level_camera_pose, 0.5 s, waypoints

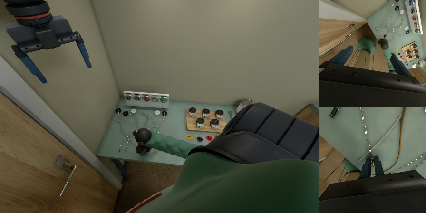R -95 832 351, -4 100 3, 53 0 85, 12. L -265 210 327, 0 100 0, 78 0 63, 110. Camera 845, 0 75 67, 100 0 0
R476708338496600503553500585012 L434553332500600500578500563110

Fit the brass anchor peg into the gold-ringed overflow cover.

R476709338496600503553500585000
